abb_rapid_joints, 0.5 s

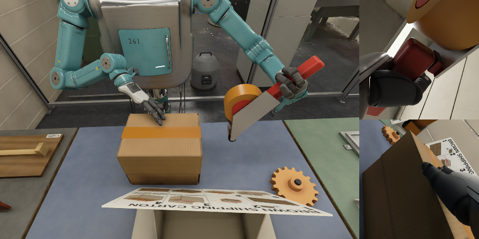R joints 29 26 -60 132 8 -75 24, 368 -6 149, 27 5 -96, 66 71 23, 31, tips 55 104 74, 28 145 94, 4 155 99. L joints 10 51 -4 86 14 54 -7, 529 400 371, 95 -11 28, 28 65 -71, 0, tips 39 -74 96, 19 -37 76, 5 -49 87. Torso joints 380. Base. Camera 839 125 616, -70 0 -71, 2 100 -2
T_ROB_R: MoveAbsJ [29.4,25.7,-60.0,131.7,8.2,-75.2,24.2], vmax, fine, tool0;
T_ROB_R: g_MoveTo 31.3;
T_ROB_R: Set_thumb [55.0,103.9,74.2];
T_ROB_R: Set_index [28.1,145.0,93.5];
T_ROB_R: Set_middle [3.8,155.4,99.2];
T_ROB_L: MoveAbsJ [9.6,50.9,-3.8,85.8,14.5,54.2,-6.8], vmax, fine, tool0;
T_ROB_L: g_MoveTo 0.0;
T_ROB_L: Set_thumb [38.8,-74.2,96.2];
T_ROB_L: Set_index [19.2,-36.8,75.7];
T_ROB_L: Set_middle [5.1,-49.3,87.0];
Set_torso [380.1];
Set_base [0.0,0.0,0.0];

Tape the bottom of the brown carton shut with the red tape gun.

T_ROB_R: MoveAbsJ [30.4,24.9,-60.4,130.9,9.7,-77.4,23.5], vmax, fine, tool0;
T_ROB_R: g_MoveTo 15.5;
T_ROB_R: Set_thumb [55.5,104.0,73.4];
T_ROB_R: Set_index [29.8,138.5,102.6];
T_ROB_R: Set_middle [4.0,150.6,104.2];
T_ROB_L: MoveAbsJ [4.1,51.7,0.5,90.3,3.1,43.7,12.8], vmax, fine, tool0;
T_ROB_L: Set_thumb [36.2,-87.0,82.0];
T_ROB_L: Set_index [19.8,-37.5,71.9];
T_ROB_L: Set_middle [5.1,-48.6,84.0];
Set_base [0.0,0.1,0.0];
